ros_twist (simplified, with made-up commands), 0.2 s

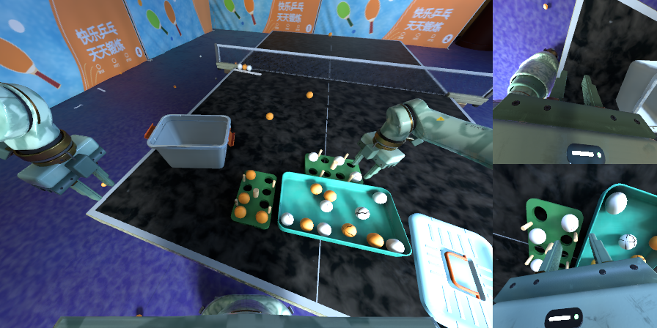R 530 -404 848, 1 0 -100, -97 -25 -1, 51. L 380 348 959, 0 0 -100, 97 -22 0, 30. Base. Head 0 50. Camera 172 0 1299, 64 0 -77, 0 -100 0

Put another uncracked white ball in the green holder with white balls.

right_twist: {linear: {x: -0.130, y: 0.164, z: 0.009}, angular: {x: -0.01, y: -0.02, z: 0.23}}
right_gripper: {position: 0.051}
left_twist: {linear: {x: 0.000, y: 0.000, z: 0.000}, angular: {x: 0.00, y: 0.00, z: 0.00}}
left_gripper: {position: 0.030}
cmd_vel: {linear: {x: 0.000, y: 0.000}, angular: {z: 0.00}}
head: {pan: 0.00, tilt: 0.00}
